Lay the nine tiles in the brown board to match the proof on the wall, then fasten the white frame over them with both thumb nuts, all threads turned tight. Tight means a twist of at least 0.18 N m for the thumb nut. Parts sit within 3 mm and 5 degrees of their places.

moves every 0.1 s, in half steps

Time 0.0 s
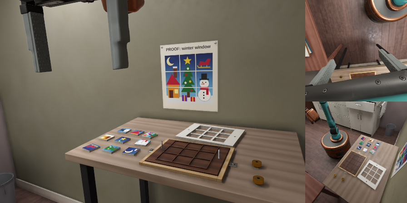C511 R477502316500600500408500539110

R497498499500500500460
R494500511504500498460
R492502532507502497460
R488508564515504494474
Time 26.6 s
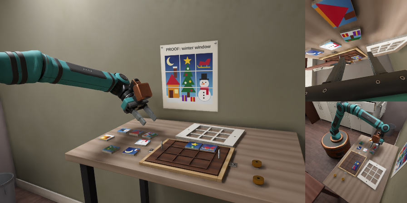C511 R493565464558563449566500575056

R469530525
R485530511
R494520503
R497508500
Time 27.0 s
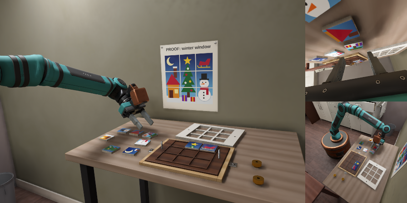C511 R491571466557563448567500574056

hold
hold
hold
R508508490
R516518482
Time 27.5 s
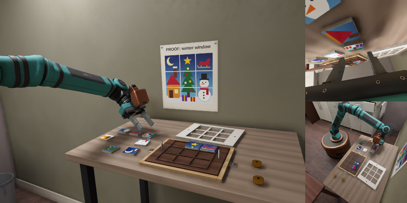C511 R491572466557563448567500574056

R519526480
R515524484
R508518490
R502512496
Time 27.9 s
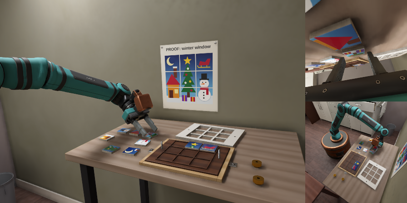C511 R494577463557563448567500574056

R497508500
hold
R497500500
R499498499500500500487
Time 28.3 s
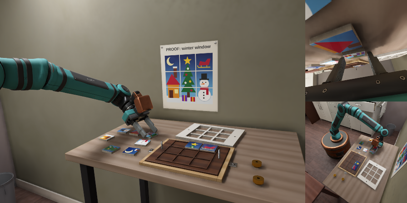C511 R494578463557563448567500574056

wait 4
R496496498500500500494
hold
hold
hold
R499476499
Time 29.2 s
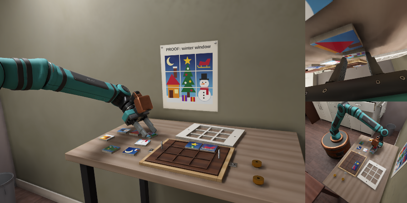C511 R494578463557564448567500574047

R500454497500498500500
R506432483501488501500
R512426468503476503500
R516440454504464505500
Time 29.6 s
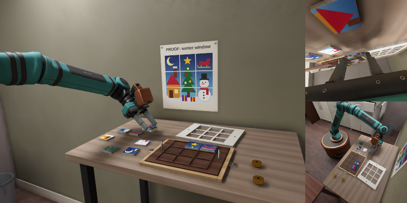C511 R496568460560564453562501579047

R517464451504460505500
R521486449503458505500
R519494449503458505500
R519496448503458505500
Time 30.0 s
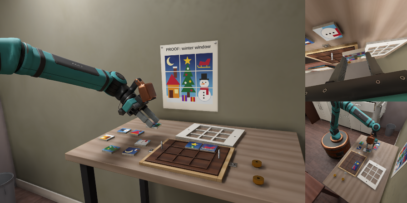C511 R500564451568568471538501592047

R518496449504458505500
R519496449504458505500
R518496450502456506500
R519496448501456506500
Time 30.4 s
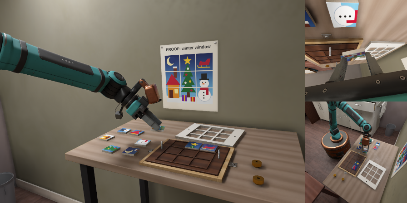C511 R504564441570571492511500599047

R518496448500458504500
R518496447500458504500
R518496451500458504500
R517496450500458504500
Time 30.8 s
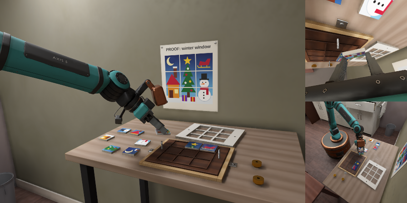C511 R508564432568573512483500598047

R517498448500458502500
R517496449500458502500
R516496451500460500500
R517496453500462500500
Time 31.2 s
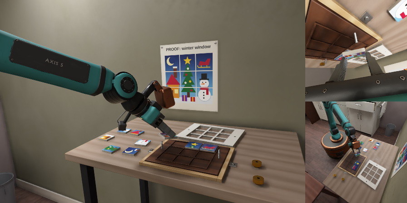C511 R511564422561574529457500590047

R515496454500462500500
R515498453501460498500
R515496455503460495500
R514496453506462495500
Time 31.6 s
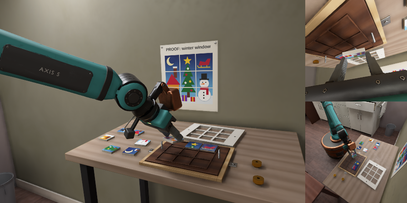C511 R515564413552573544435500576047

R514498452508460494500
R515502453510462493500
R513506458510464491500
R509512467511470491500
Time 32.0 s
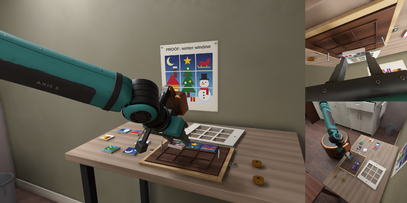C511 R518565405543568560419500558047

R506522474510478493500
R502528482507486496500
R501526490
R499516498
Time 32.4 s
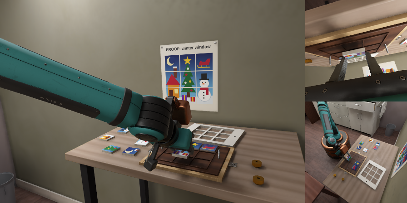C511 R519570401538563568413500549047

hold
R497498499
hold
hold
R498502501
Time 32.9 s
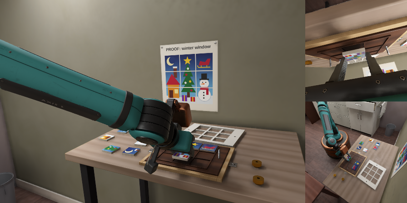C511 R519571401538563568413500549047

R498508501500498500500
R498512501
R499510498
R497506499
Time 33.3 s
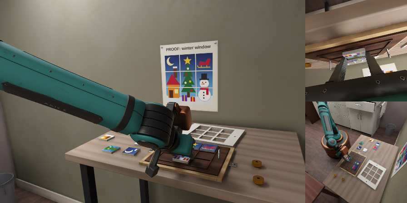C511 R519574401537563568412500548047

R497504499
hold
hold
hold
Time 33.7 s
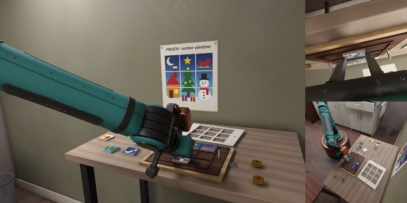C511 R519574401537563568412500548047

R497498499500500500510
R497498499500500500507
hold
R499496498
hold
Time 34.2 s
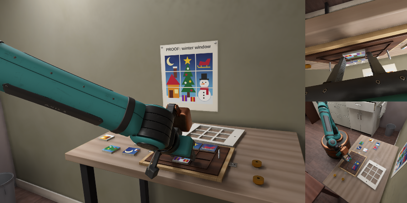C511 R519574401537564568412500548054

hold
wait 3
R496476500
R491456505499496498500
R473442522499486498500
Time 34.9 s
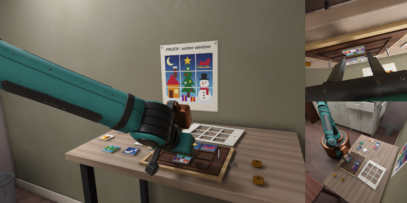C511 R519571401537564568412500548054

R453444539500472500500
R440460553500464500500
R436480557500460500503
R434492559500458500500
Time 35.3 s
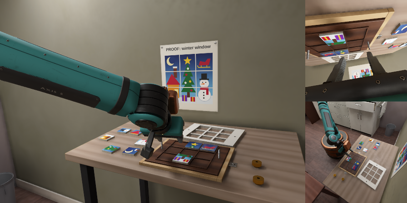C511 R509564410522564574404501529054

R432498560501458502500
R431498559500458502500
R430498559500458502500
R431496558500456500500
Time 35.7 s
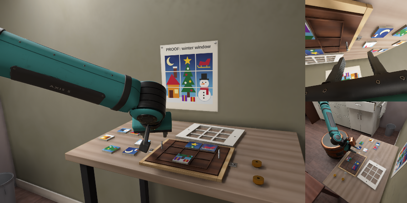C511 R497564422501564577400500502057

R431496559500458500500
R431498558500458500500
R432498558500458502500
R432498558500458500500
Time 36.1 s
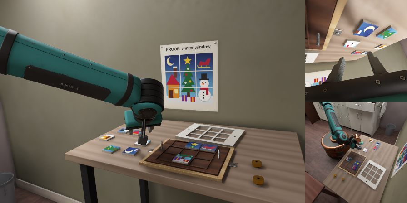C511 R484564433481565574403500474057

R433498559500458500500
R432496557502458501500
R433498557501458503500
R431496557500458500500
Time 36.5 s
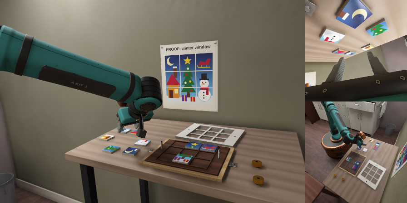C511 R472564444461565566414500449057

R431498557500458500500
R431496557500458500500
R435498556500458503500
R439504552500462500500
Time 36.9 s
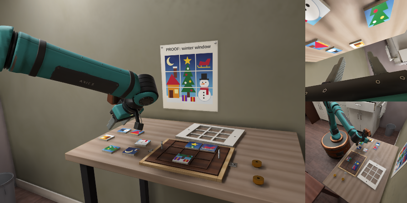C511 R459564455445565552431500427057

R446510545500468500500
R459520532500476500500
R473528520501482502500
R484528511
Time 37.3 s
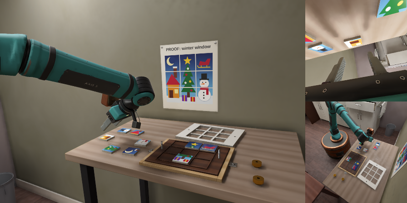C511 R451568462436565542445500416057

R493520504
R497508499500500500500
hold
hold
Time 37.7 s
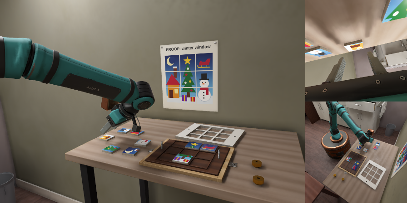C511 R450571463435565541447500416057

hold
R487508506
R477520512
R474526514
R480524510
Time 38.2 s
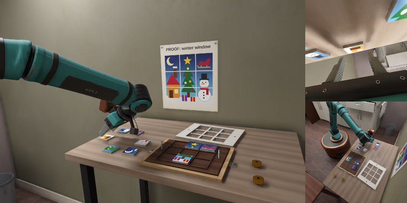C511 R447574465435565541446500416057

R489518505
R494514502
R497508499
R497504499
